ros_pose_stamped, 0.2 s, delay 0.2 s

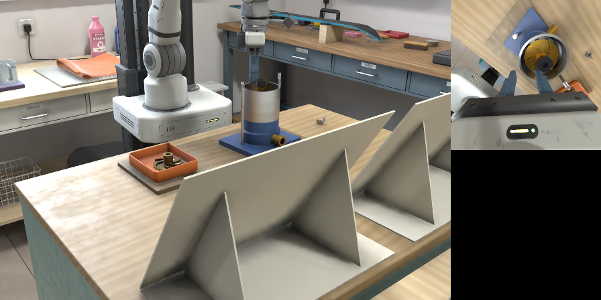R 468 72 193, -1 -1 -100, 84 -54 0, 38. Camera 1540 -668 532, -79 48 -39, 52 85 0
pose: {position: {x: 0.4679, y: 0.0717, z: 0.1930}, orientation: {x: 0.876, y: 0.481, z: -0.004, w: 0.002}}
gripper: {position: 0.0378}

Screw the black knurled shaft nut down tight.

pose: {position: {x: 0.4890, y: 0.1008, z: 0.1927}, orientation: {x: 0.875, y: 0.485, z: -0.001, w: 0.000}}
gripper: {position: 0.0382}
